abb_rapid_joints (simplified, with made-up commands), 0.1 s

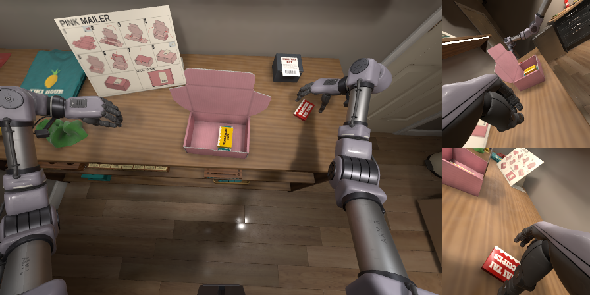R joints 52 21 55 47 -90 -60, 654 -381 922, 0 0 -100, 61 79 0, 90, tips 15 -6 124, 25 99 126, 5 99 126, -15 99 122, -38 96 106. L joints 29 46 91 96 -96 -57, 511 378 999, 7 -25 -97, -26 93 -26, 5, tips 15 -37 124, 21 -57 126, 5 -57 126, -12 -58 122, -30 -58 110. Torso joints 518. Base. Head 0 69. Camera 216 0 1526, 36 0 -93, 0 -100 0
T_ROB_R: MoveAbsJ [51.5,21.0,54.6,46.5,-90.1,-59.9], v10, fine, tool0;
T_ROB_R: g_MoveTo 89.7;
T_ROB_R: Set_thumb [14.9,-6.0,124.4];
T_ROB_R: Set_index [25.3,98.7,125.6];
T_ROB_R: Set_middle [5.0,98.7,125.7];
T_ROB_R: Set_ring [-15.5,99.2,121.6];
T_ROB_R: Set_little [-38.4,95.9,106.4];
T_ROB_L: MoveAbsJ [29.0,46.0,91.1,96.0,-96.4,-56.8], v10, fine, tool0;
T_ROB_L: g_MoveTo 5.0;
T_ROB_L: Set_thumb [14.8,-36.9,124.4];
T_ROB_L: Set_index [21.3,-56.5,125.5];
T_ROB_L: Set_middle [5.0,-57.4,125.7];
T_ROB_L: Set_ring [-11.7,-57.9,122.0];
T_ROB_L: Set_little [-30.4,-58.4,109.6];
Set_torso [518.5];
Set_base [0.0,0.0,0.0];
Set_head [0.1,68.7];

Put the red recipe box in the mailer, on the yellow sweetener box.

T_ROB_R: MoveAbsJ [51.3,20.9,54.3,46.5,-89.6,-60.2], v20, fine, tool0;
T_ROB_R: g_MoveTo 89.0;
T_ROB_R: Set_thumb [15.0,-5.3,124.4];
T_ROB_R: Set_index [25.4,98.4,125.6];
T_ROB_R: Set_middle [5.0,98.6,125.7];
T_ROB_R: Set_ring [-15.6,97.7,121.6];
T_ROB_R: Set_little [-37.8,95.3,106.4];
T_ROB_L: g_MoveTo 5.1;
T_ROB_L: Set_thumb [15.3,-37.8,123.6];
T_ROB_L: Set_index [21.2,-56.0,125.1];
T_ROB_L: Set_middle [5.0,-57.5,125.8];
T_ROB_L: Set_ring [-12.2,-57.8,122.0];
T_ROB_L: Set_little [-30.5,-58.4,109.7];
Set_base [0.1,0.0,0.0];
